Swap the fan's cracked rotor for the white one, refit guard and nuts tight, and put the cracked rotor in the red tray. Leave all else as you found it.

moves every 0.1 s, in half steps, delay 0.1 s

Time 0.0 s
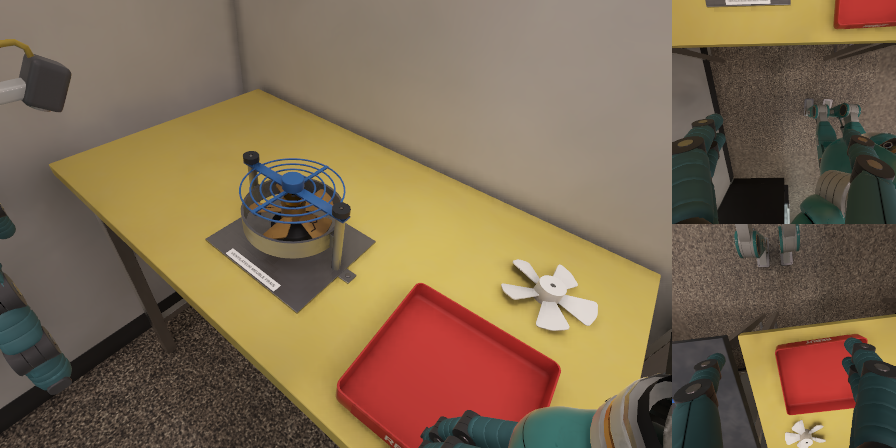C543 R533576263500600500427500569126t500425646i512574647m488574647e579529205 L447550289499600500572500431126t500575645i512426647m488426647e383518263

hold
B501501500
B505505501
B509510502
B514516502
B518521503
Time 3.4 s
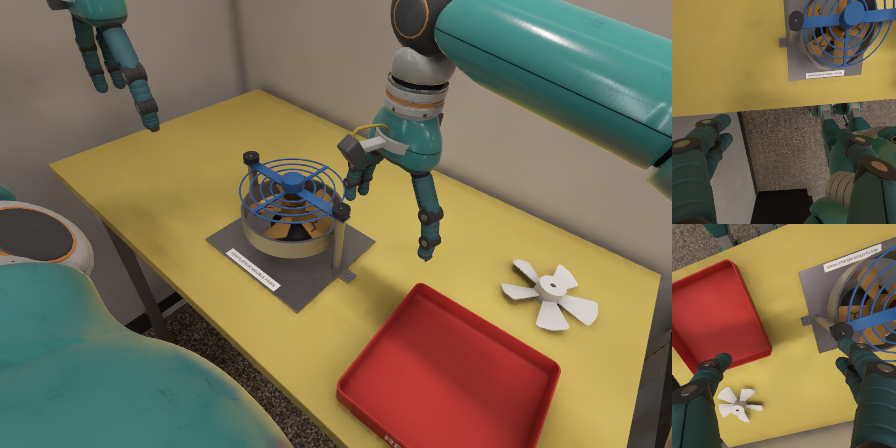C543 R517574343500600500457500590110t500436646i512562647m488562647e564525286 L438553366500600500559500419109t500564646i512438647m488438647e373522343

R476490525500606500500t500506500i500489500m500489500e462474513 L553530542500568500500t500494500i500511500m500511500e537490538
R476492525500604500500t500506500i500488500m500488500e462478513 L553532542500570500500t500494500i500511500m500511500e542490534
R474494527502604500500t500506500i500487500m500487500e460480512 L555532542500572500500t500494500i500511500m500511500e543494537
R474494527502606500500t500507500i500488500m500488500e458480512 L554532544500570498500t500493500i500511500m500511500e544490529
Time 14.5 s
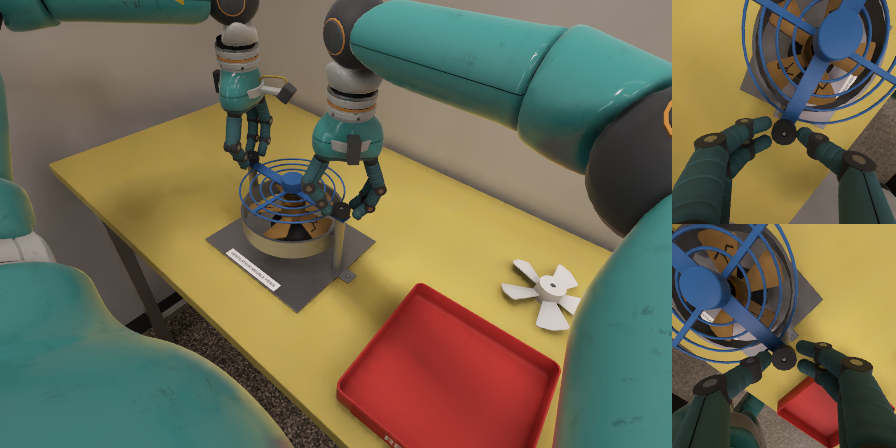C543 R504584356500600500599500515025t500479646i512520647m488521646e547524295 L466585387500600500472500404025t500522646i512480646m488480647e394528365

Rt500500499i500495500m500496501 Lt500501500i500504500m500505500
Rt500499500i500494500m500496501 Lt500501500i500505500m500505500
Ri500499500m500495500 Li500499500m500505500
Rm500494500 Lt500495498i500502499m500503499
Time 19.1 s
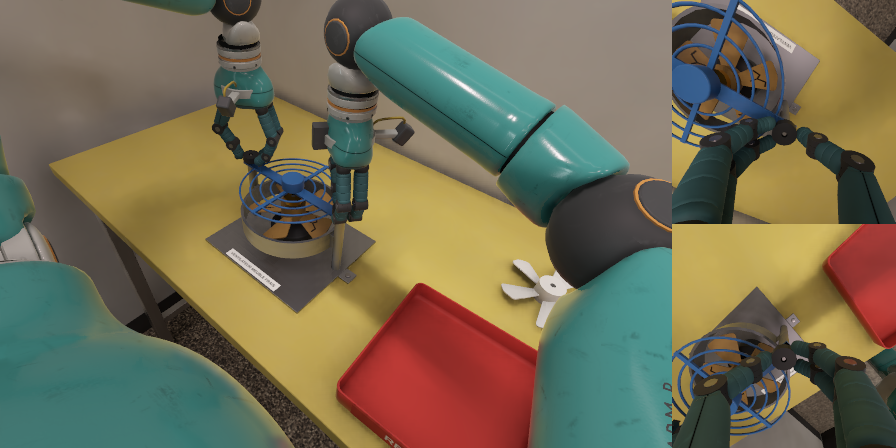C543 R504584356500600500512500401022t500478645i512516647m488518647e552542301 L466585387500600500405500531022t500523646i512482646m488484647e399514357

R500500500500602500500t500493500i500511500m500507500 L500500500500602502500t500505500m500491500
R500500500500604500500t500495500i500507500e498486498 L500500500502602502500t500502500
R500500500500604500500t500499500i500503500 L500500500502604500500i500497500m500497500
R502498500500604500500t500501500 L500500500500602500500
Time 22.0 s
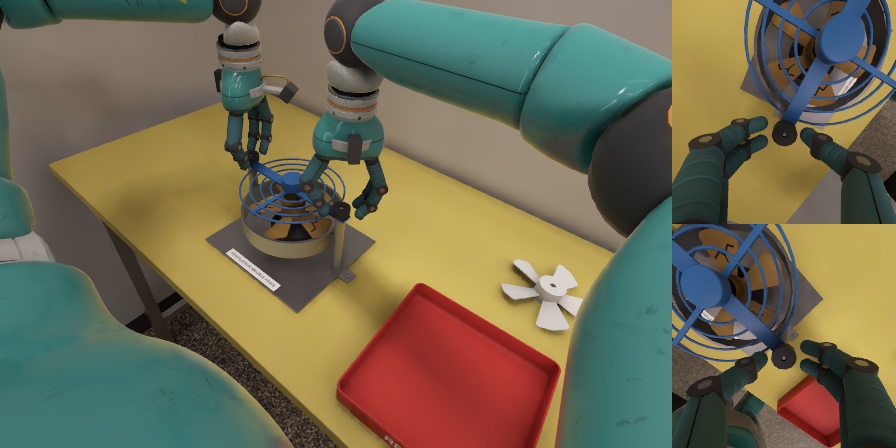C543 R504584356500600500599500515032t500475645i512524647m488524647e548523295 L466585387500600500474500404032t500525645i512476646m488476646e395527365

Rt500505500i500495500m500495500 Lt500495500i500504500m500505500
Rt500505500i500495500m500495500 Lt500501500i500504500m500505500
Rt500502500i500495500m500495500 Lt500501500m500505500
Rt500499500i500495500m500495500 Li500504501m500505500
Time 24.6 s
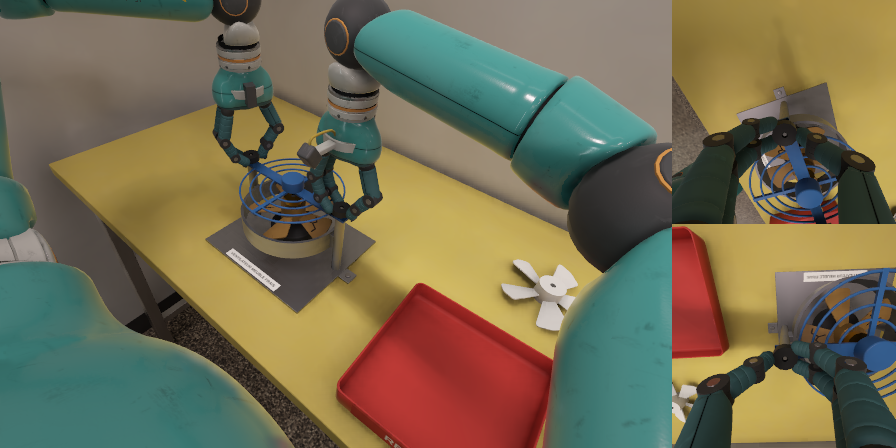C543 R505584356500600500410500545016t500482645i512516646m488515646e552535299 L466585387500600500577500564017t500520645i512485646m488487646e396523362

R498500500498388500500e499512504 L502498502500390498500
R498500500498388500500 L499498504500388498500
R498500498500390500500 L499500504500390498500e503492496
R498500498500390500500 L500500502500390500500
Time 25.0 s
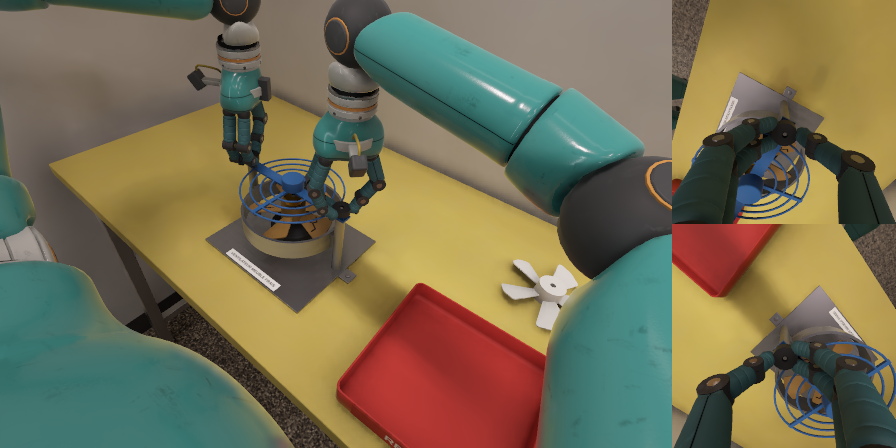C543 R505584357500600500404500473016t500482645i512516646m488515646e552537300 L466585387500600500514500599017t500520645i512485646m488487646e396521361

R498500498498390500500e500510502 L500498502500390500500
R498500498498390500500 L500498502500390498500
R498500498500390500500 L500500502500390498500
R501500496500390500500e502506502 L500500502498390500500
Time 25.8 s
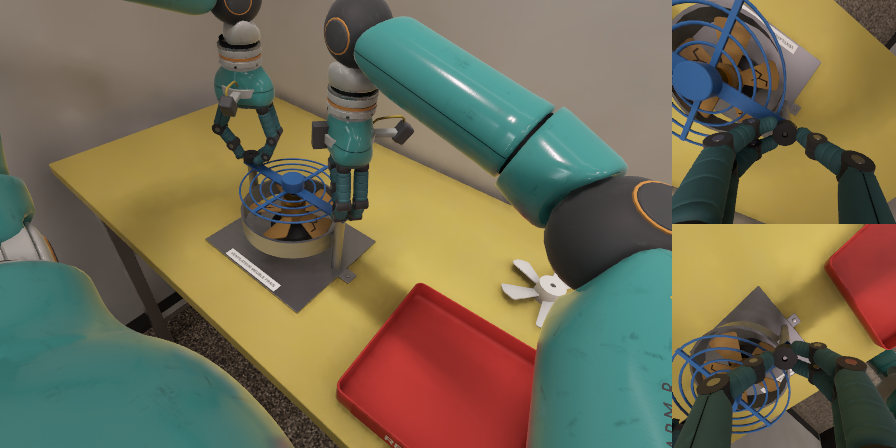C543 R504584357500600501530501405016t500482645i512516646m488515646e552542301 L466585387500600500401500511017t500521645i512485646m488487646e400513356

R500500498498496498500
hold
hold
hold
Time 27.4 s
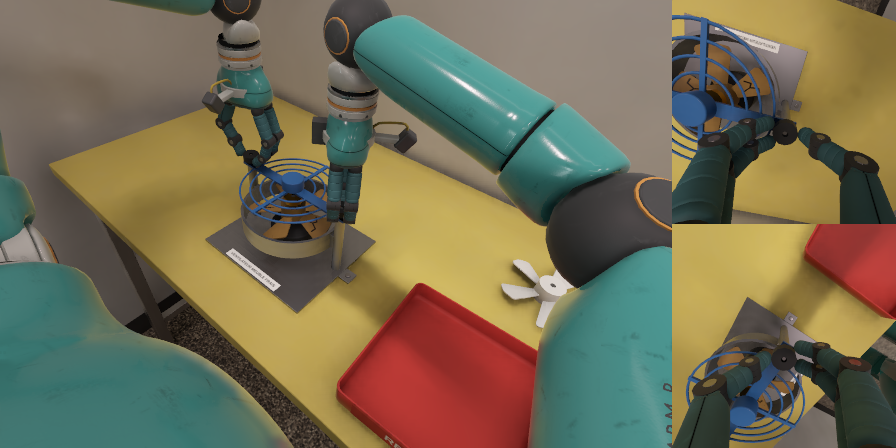C543 R504584356500600500476500403029t500476645i512522646m488521646e552541300 L466585387500600500421500562030t500526645i512478647m488480646e398516358

R500500500500604500500t500499500m500503500 L500502500500604500500t500499500i500498500m500497500
R500502500500604500500 L500502502502604500500
R500500500502604500500e503488494 L500500500502604502500
R500498500502604500500 L500500498500604502500
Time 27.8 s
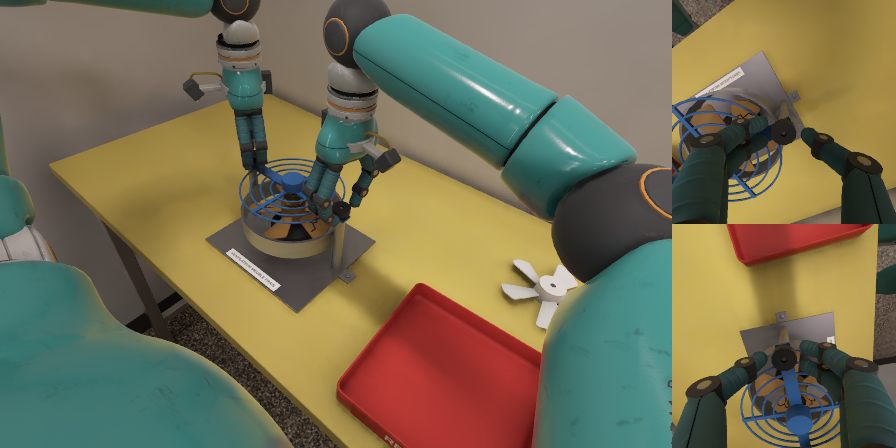C543 R504584356500600500414500449035t500473645i512525646m488525646e552538300 L466585388500600500489500599035t500527645i512475647m488475646e396520361

R500498500500604500500 L498500500500604500500
R500500500500604502500e499484496 L498500502502602500500
R500500500500604500500 L500500500502602500500
R500500500500602500500 L502500498502604502500
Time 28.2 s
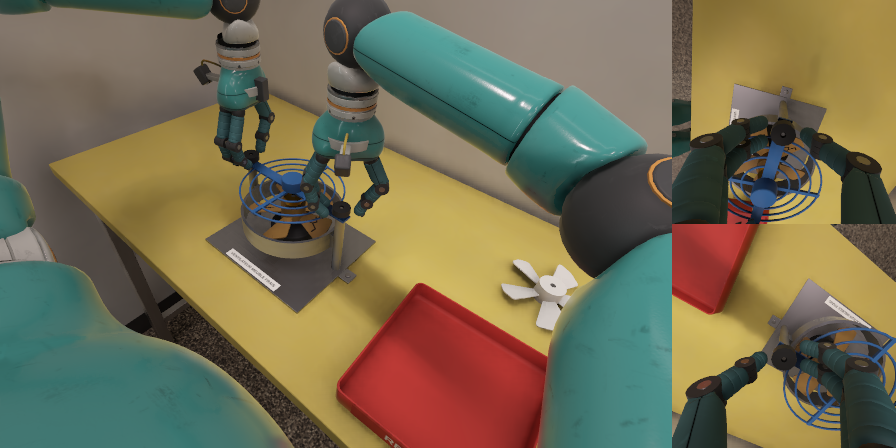C543 R504584356500600500401500516035t500473645i512525646m488525646e552536299 L466585388500600500554500584035t500527645i512475647m488475646e396522362

R500500500500604500500 L500500500502604502500
R500500500500604500500e497484495 L500500500500604500500
R500500500500604500500 L500500500500604500500
R500500500502604500500 L500500500500604500500
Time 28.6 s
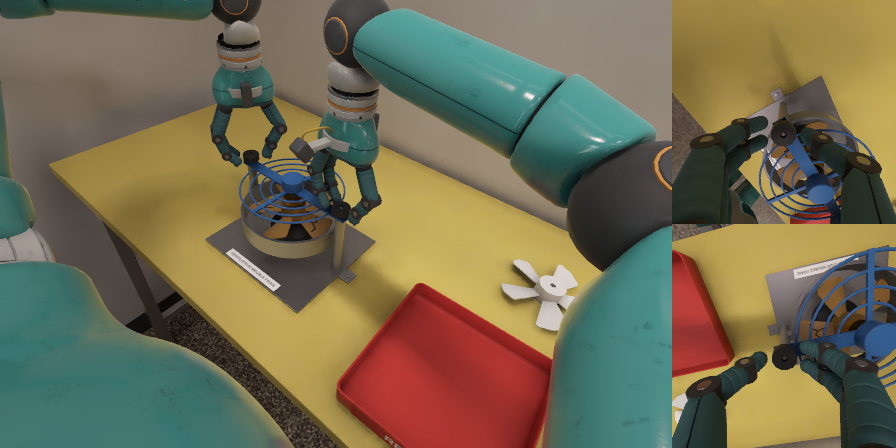C543 R504584356501600500450500586035t500473645i512525646m488525646e551532298 L467585387500600500599500511035t500526645i512475647m488475646e395524363

R500500500502604500500e497484493 L500500500500604502500e497512506
R500500500500604500500 L500500500502604500500
R500498500500602502500e493478495 L498500502502602500500
R500500500500604500500 L500500500502604500500
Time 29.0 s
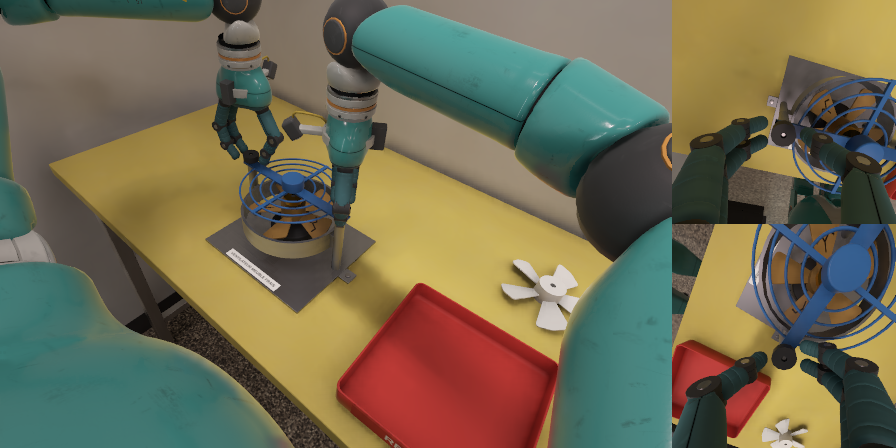C543 R504584356500600500526500597035t500473645i512525646m488525646e550529297 L466585387500600500578500437035t500526645i512475647m488475646e395526364

R500500500500604500500 L500500500500604502500
R500500500500602500500 L500500500500602502500
R502498500502604500500e493478493 L500500500500604500500
R500500500502596500500 L500500500500596500500
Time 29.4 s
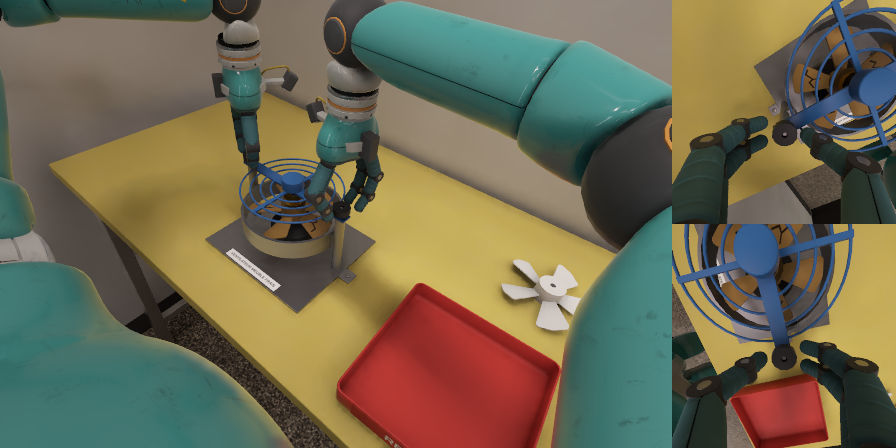C543 R504584356500600500587500550035t500473645i512525646m488525646e549525296 L466585387500600500510500401035t500526645i512475647m488475646e395527364

R500500500500560500500 L500500500502560500500
R500500500500520500500 L500500500502520500500
L500500500500504500500
R500500500500500500500
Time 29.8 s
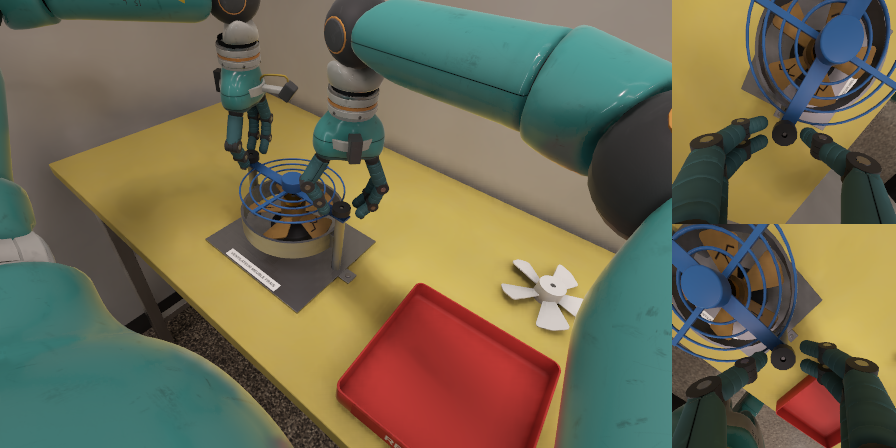C543 R505584356500600500599500515035t500473645i512525646m488525646e548524295 L466585387500600501474501404035t500526645i512475647m488475646e395527365

hold
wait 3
L500502500
hold
hold
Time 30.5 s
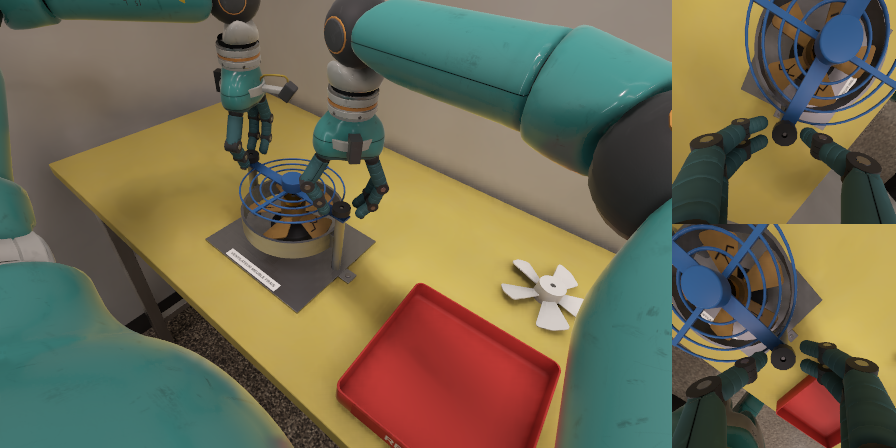C543 R505584356500600500599500515035t500473645i512525646m488525646e548524295 L466585387500600500473500404035t500526645i512475647m488475646e395527365

hold
Rt500504500i500496500m500496500 Lt500496500i500505500m500505500
hold
Rt500504500i500496500m500496500 Lt500496500i500505500
Rt500504500i500496500m500496500 Lt500496500i500506500m500505500
Rt500504500i500496500m500496500 Lt500496500i500505500m500505500
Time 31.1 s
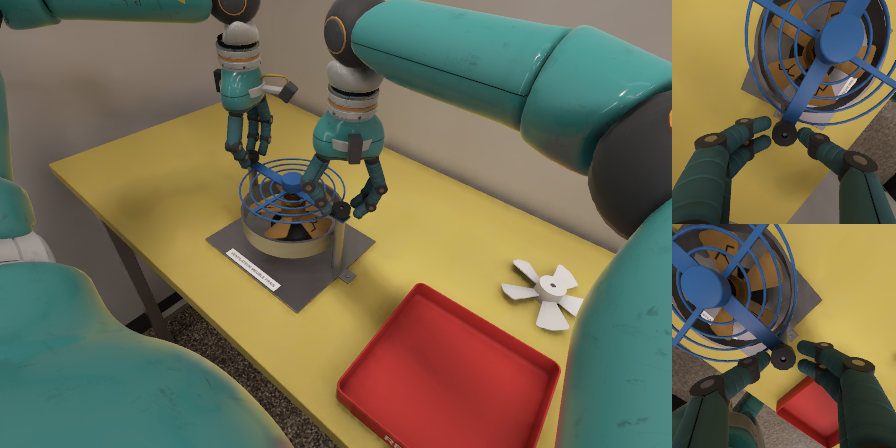C543 R504584356500600500599500515027t500477645i512521646m488522646e548524295 L466585387500600500473500404026t500522645i512479647m488479646e395527365

Rt500504500i500496500m500496500 Lt500501500i500506500m500505500
R500500500t500499500i500496500m500496500 Lt500501500i500506500m500505500
Ri500496500m500496500 Li500501500m500505500
Ri500495500m500496500 Li500500499m500505500
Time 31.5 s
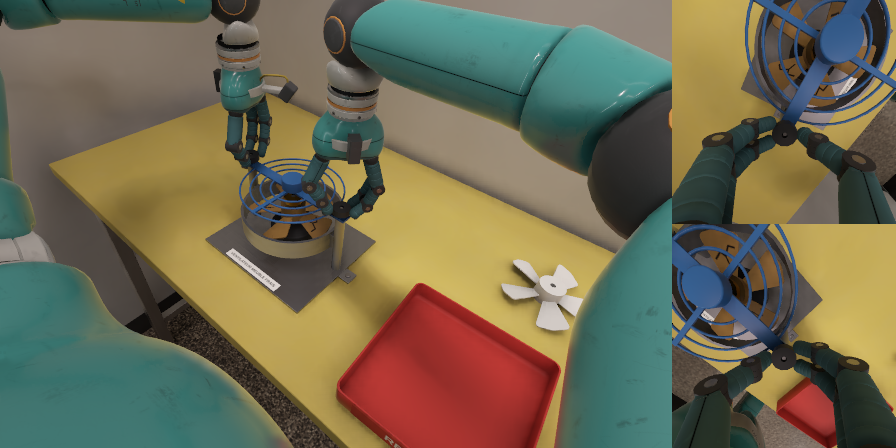C543 R504584356500600500599500515022t500478645i512517647m488516646e548524295 L466585388500600500473501404021t500523646i512484647m488485647e395527365

Ri500501500m500496500 Lt500496499i500505498m500502499
Ri500499500m500501500 Lt500489497i500511497m500506497
Rt500508498i500494498m500495498 Lm500507497
Rt500514495i500489496m500491496 Lt500489496i500511497m500509497
Lt500487495i500512495m500510496
R500500500500482500500t500514495i500489496m500490496 L500500500500480500500t500486495i500513495m500511496
R500500500500448500500i500489496m500489496 L500500500498448500500
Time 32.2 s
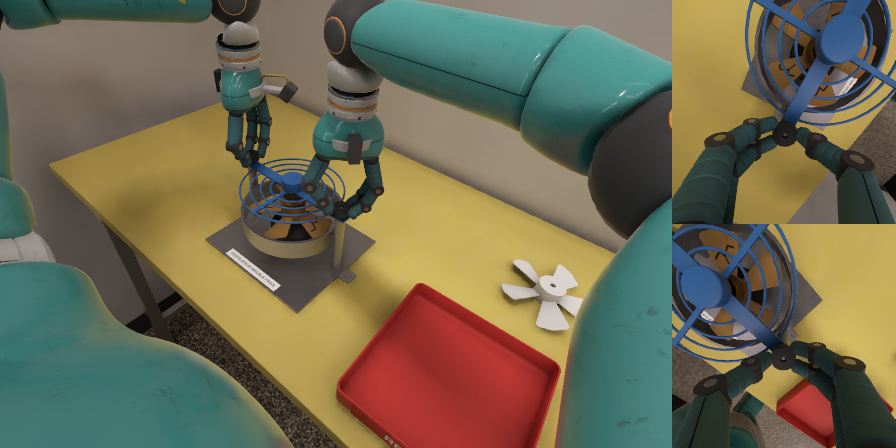C543 R504584356500600500599500517018t500480645i512515646m488514646e548524295 L466585387500600500475500403017t500520645i512486647m488486646e395527365

R500500500500418500500t500514495i500488496e505512505 L500500500498420500500i500512495
R500500500500400500500m500489496 L500500500500400500500m500510496
R500500500500392500500t500515494i500488495m500488496 L500500500500392500500e500500500
R500500500498390500500i500487495 L500498500498390498500
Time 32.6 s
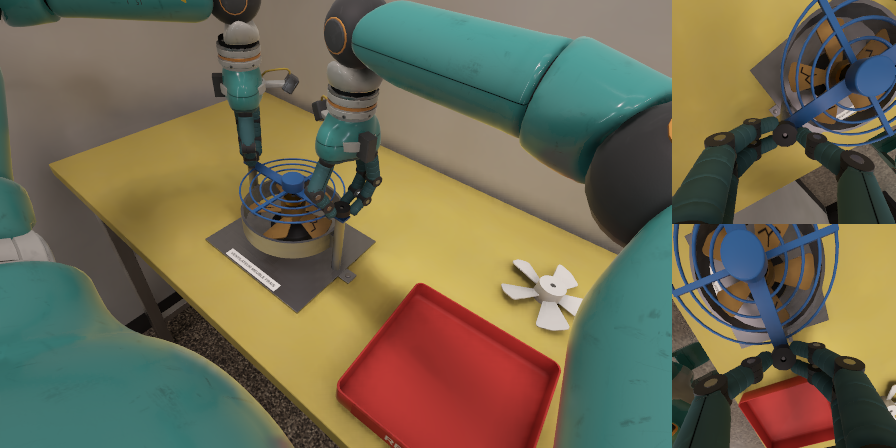C543 R504584356500600501576500565017t500480645i512514646m488514646e549527296 L466585388500600500528500404017t500521645i512486647m488487646e395526364

R500500500498390500500t500516494e501512504 L500498500498388498500
R500500498500390500500 L502500500500388500500
R500500498500390500500t500517493i500486494m500487495 L502500500500390500500i500511496
R500500500500390500500t500517493m500486494 L502498500500392498500t500484493i500513495m500512495
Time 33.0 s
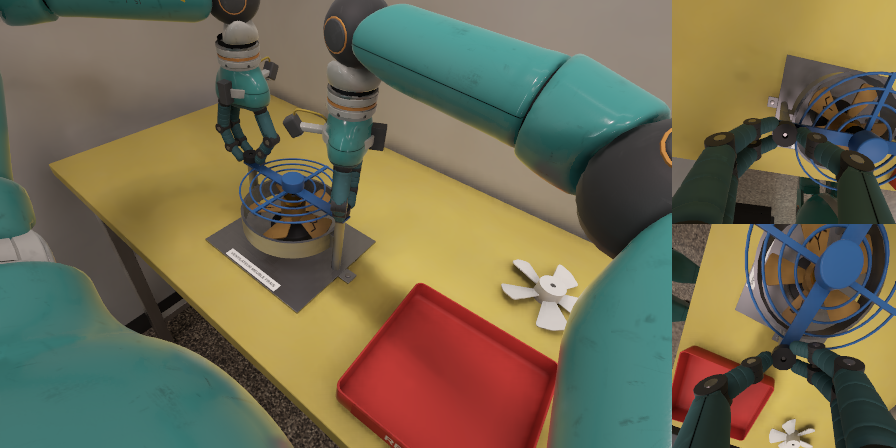C543 R504584356500600500503500600017t500481645i512514646m488514646e550530297 L466585387500600500590500457017t500521645i512486647m488487646e395526364

R500500500500390500500t500519492i500484493m500485493e503514505 L502498500500392498500t500482492i500515494m500513494
R500500500500390500500m500485494 L502500500500390500500t500480491i500516493m500515493
R500500500498390500500 L502500502498390500500e504494499
R502500500498390500500 L502498502498390498500m500515494
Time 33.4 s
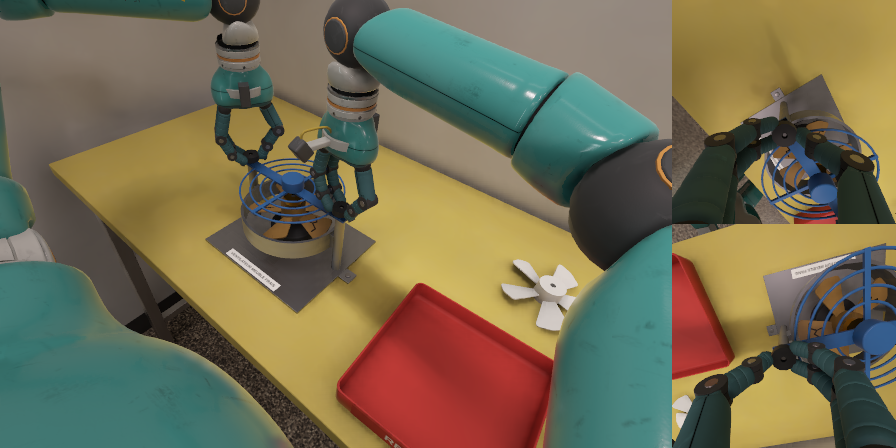C543 R504584356500600500421500561016t500481645i512514646m488514646e551535299 L466585387500600500588500547016t500520645i512486647m488486646e396524363

R502500500500390500500e502508502 L502498502500390498500t500481492
R502500500500390500500 L502498502500390500500
R502500500500390500500 L502498502500390500500
R500500500500390500500 L502498502500388500500
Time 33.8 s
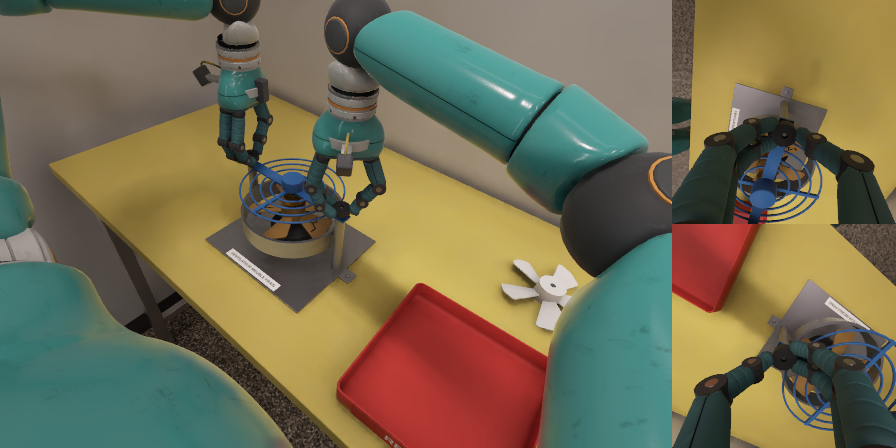C543 R504584356500600500402500482016t500481645i512514646m488514646e552538300 L466585387500600500525500597016t500520645i512486647m488486646e396521361

R500498500500390500500e500506502 L502498502500388498500
R500498500500390500500 L502498502500390498500
R500498500500388500500 L502496502500390500500
R502496500500388500500 L502494502500390500500e508484489
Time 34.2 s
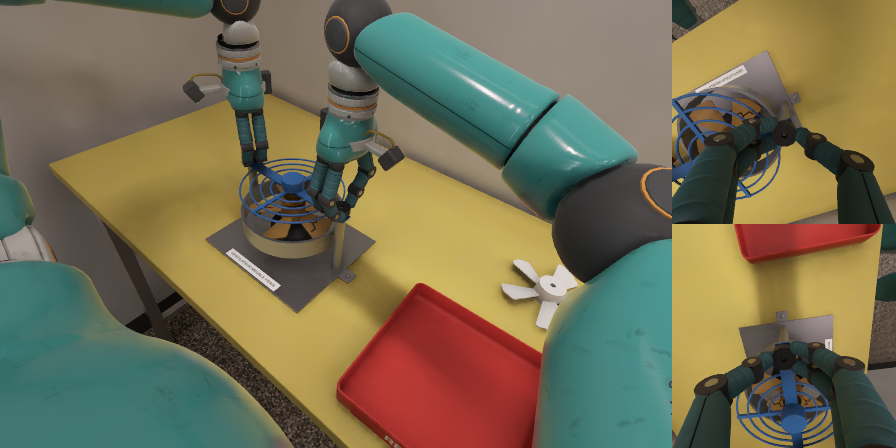C543 R504584356500600500438500421016t500481645i512514646m488514646e552540300 L466585387500600500453500588016t500520645i512486647m488486646e397519360

R500496500500390500500e498502502 L500496500500390500500
R500496500500394500500 L500498500500394498500
R500498500500418500500 L500498500500418500500
R500500500500458500500 L500498500500458500500
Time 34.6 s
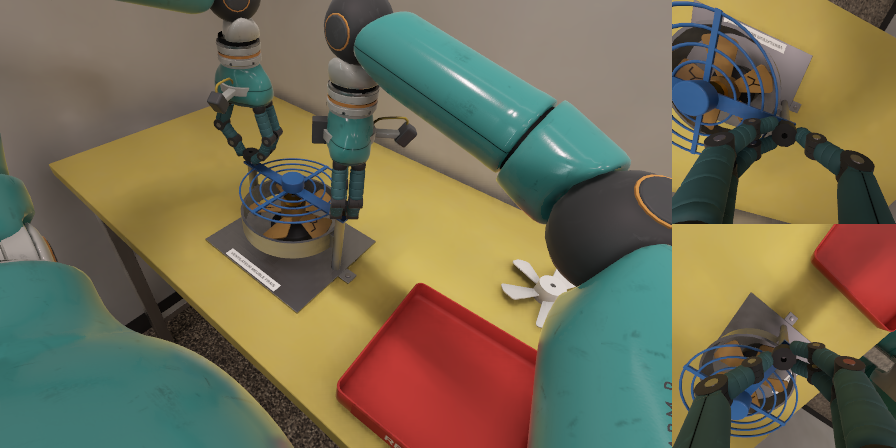C543 R505583356500600500524500403016t500481645i512514646m488514646e552542301 L466584387500600500402500518016t500520645i512486647m488487646e399513356

Lt500484493i500515494m500513494
L500500500t500487495i500512496m500510496
R500500500500500500500 L500500500500500500500
hold
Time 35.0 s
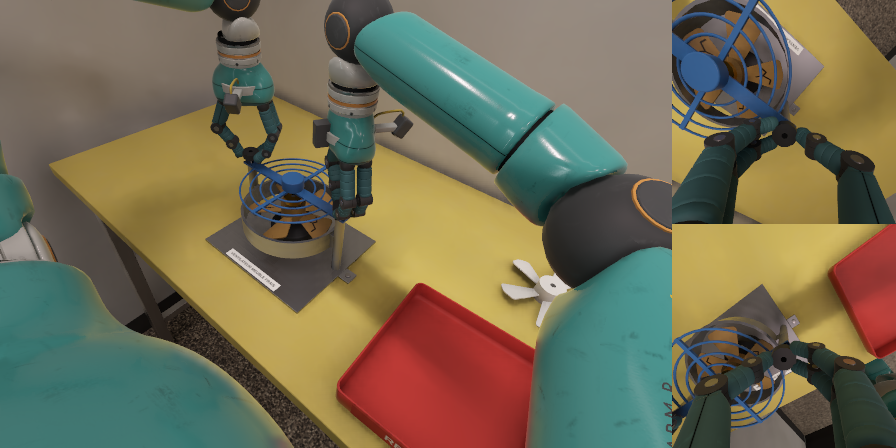C543 R504583356500600500534500406016t500481645i512514646m488514646e551542301 L466584387500600500400500507017t500520645i512486647m488487646e399513356

hold
R500486500 L500486502
R508474499502502500500 L493474505
R542474502502512500500 L468476528
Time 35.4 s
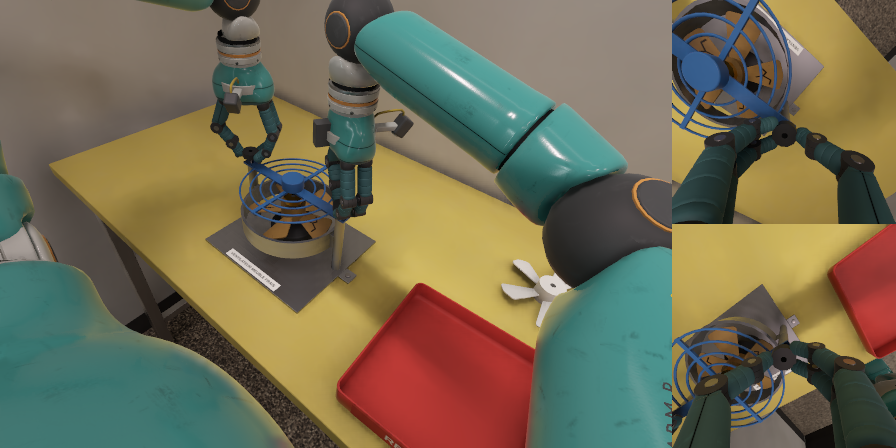C543 R505581356500600500534500406016t500481645i512514646m488514646e552541301 L466582388500600500400500507017t500520645i512486647m488486646e399512355

R578488503500524500500 L440490550
R592514505498528500500e553504471 L427516560
R591542503500528500500e554518475 L427542560t500485494i500514494m500512495
R572570502500522500500 L443570548t500483493i500515494m500514495
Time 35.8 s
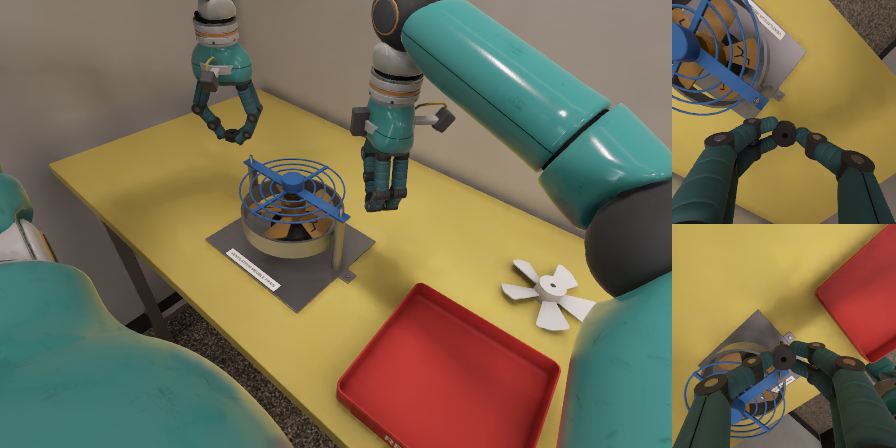C543 R519580357500600500521500402016t500481645i512514646m488514646e559541297 L455581397501600500400501507017t500520645i512486647m488486646e392519357

R550588503500514500500 L461588533500500502500t500481492i500517493m500515494
R530592500500508498500 L477592519t500483493i500515494m500513494
R512586500500504498500 L491588509t500487495i500512495m500510496
R502586500 L495586503
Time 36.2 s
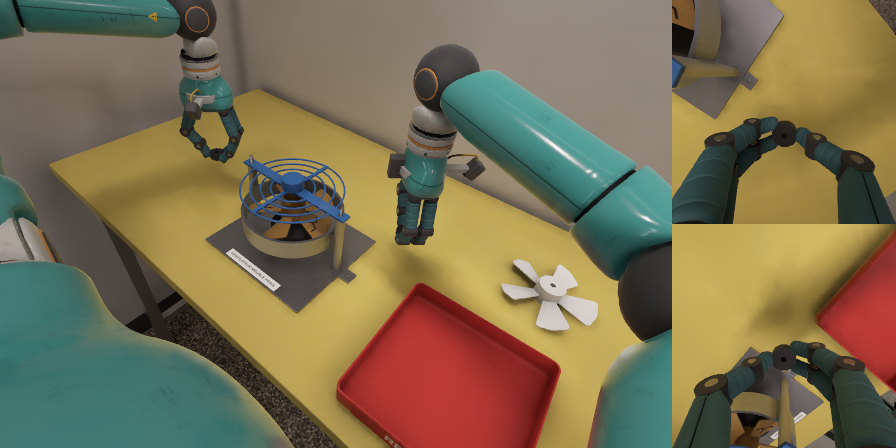C543 R531600357500600500508500400016t500481645i512514646m488514646e569554293 L446601405500600500400500507016t500520645i512486647m488487646e386531362

R500580500e506538499 L500580502t500486495m500511496
R500558500e504524499 L502558502t500483494i500514495m500512495
R500534500 L502532500t500481492i500515493m500514494
R500516500 L502514500t500483493i500514494m500513495
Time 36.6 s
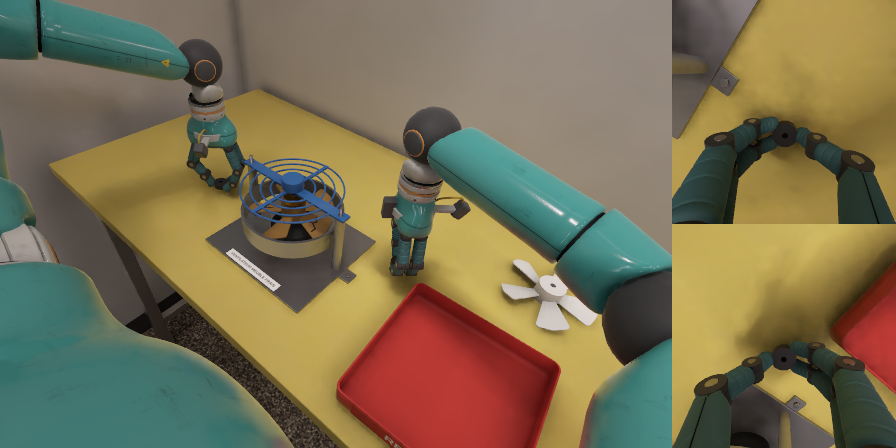C543 R531614357500600500508500400016t500481645i512514646m488514646e569559293 L445615405500600499400500507017t500520645i512486647m488487646e388532364

R500506500 L500506500t500487495i500511496m500510496
Lt500484494i500512496m500511496
Lt500482493i500514495m500513495
Lt500480492i500515494m500515494
hold
Rt500514495i500488496m500489496 Lt500485494i500512496m500511496
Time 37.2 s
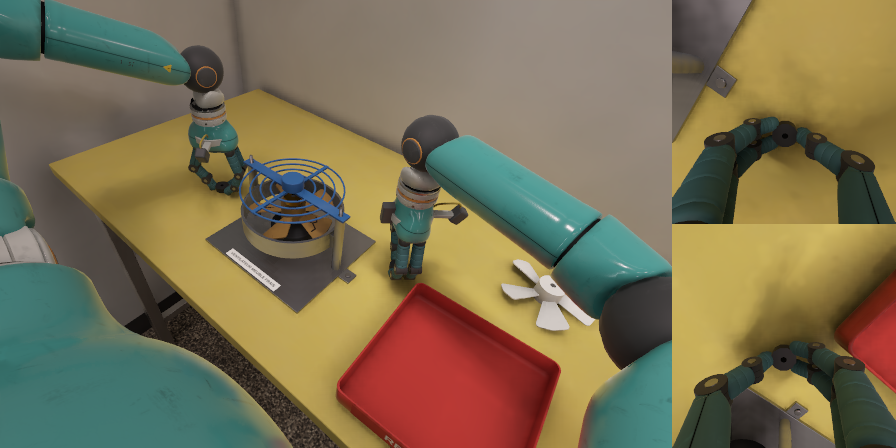C543 R531615357500600500508500400016t500481645i512514646m488514646e569560293 L446616405500600500400500507016t500520645i512487646m488487646e389532364

Rt500505499i500496499m500496499 Lt500495499i500504499m500504499
R500502500t500499500i500501500m500501500 L498502500t500501500i500499500m500499500
R500500500t500498500i500502500m500502500 L498500500t500502500i500498500m500498500
Rt500497500i500503500m500503500 Lt500503500i500497500m500497500
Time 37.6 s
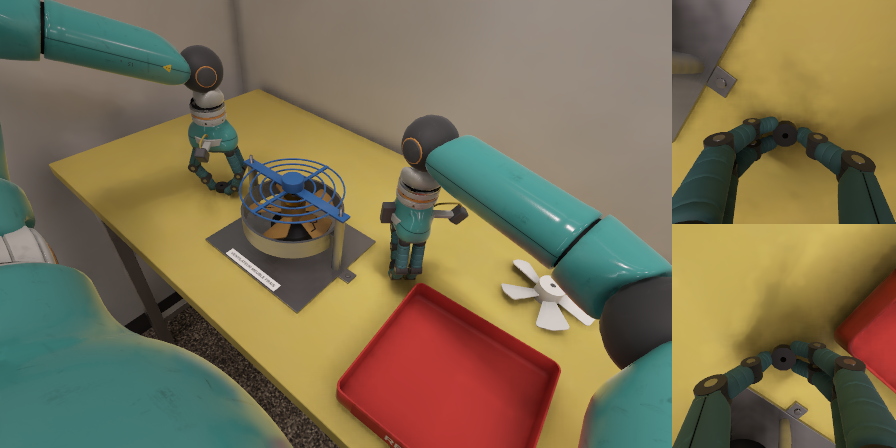C543 R531615357500600500508500400020t500478645i512516646m488515646e569560293 L446616405500600500400500507020t500522645i512485646m488485646e388532364

Rt500496500i500504500m500504500 L500500500t500504500i500496500m500496500
R500498500500504502500t500490500i500513500m500513500 L500496500t500512500i500484500m500484500
R500492500500522502500t500492500 L500484500500502500500t500514500i500483500
R500482500500546500500t500496500i500508500m500509500 L500468500500506500500t500507500i500489500m500489500
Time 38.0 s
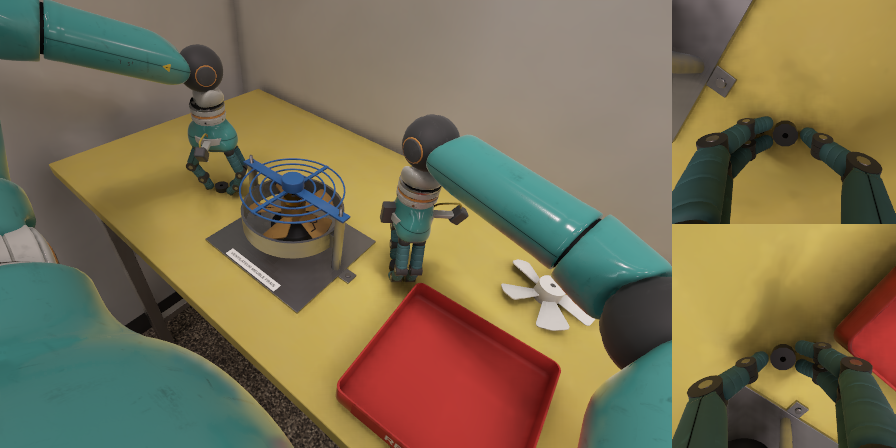C543 R531615357500600500501500400038t500470645i512525646m488525646e570560293 L446615405500600500400500507041t500532645i512473647m488474647e388532364

R500464500500572500500 L500438500500510500500t500499500m500496500
R500450500500594500500e496468499 L500412498500514500500i500501500e481506493
R500444500500602500500e496462499 L505402493500520500500i500501500e491492493
R500442500500604500500e494464499 L510406489500528500500e506474489
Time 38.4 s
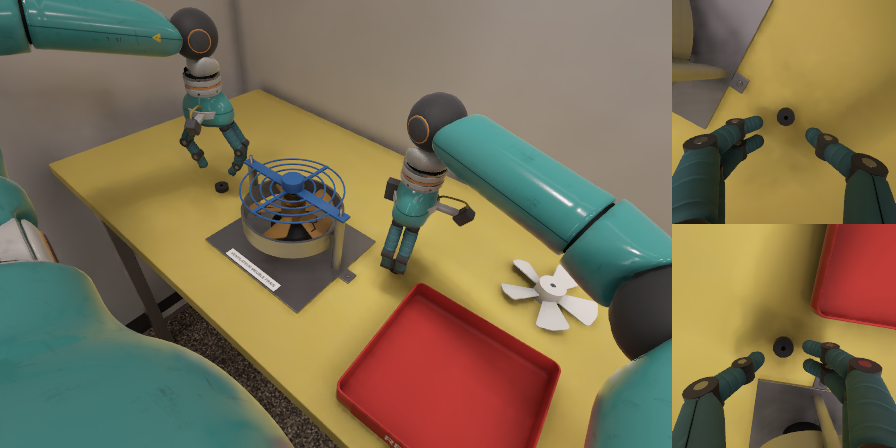C543 R531606357500600500448500415042t500470645i512528646m488529646e569557293 L446600405501600500401501516045t500532645i512470647m488470646e385533363

R500442500500604500500e494466501 L523414479500542502500e518460486
R500440500500604500500e492462499 L537420467500560502500
R500442500500604500500e490462501 L551438455500578500500
R500442498500604500500e490466501 L562454448500592500500
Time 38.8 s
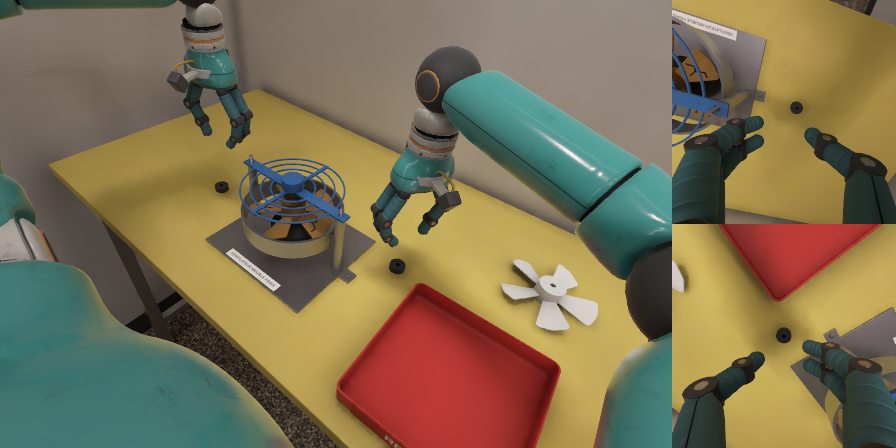C543 R531592357500600501401500486042t500470645i512528646m488529646e567546293 L454581398500600500419500559044t500531645i512470647m488470646e389523359

R497446490500604500500e497464492 L569472443500600500500
R495448479500604500500e504464484 L573484440500604500500
R493460465500604502500e513470482 L574492438500604500500
R488472454500604502500e520474477 L574498438500604500500
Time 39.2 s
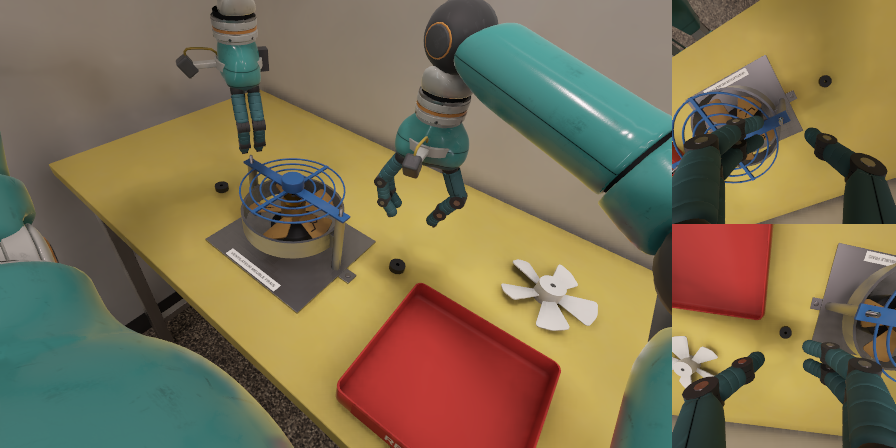C543 R530582354500600500415500553042t500470645i512528646m488529646e567540291 L467577386499600500474500597044t500531645i512470647m488470646e397517358

R487480450500604500500e522474471 L571506442500604498500
R487486450500604500500e520476473 L567514445500598498500
R490490456500604502500e516478474 L550524459500578500500e536504513
R491490464500600502500e511476477 L534532473500556500500e525514520
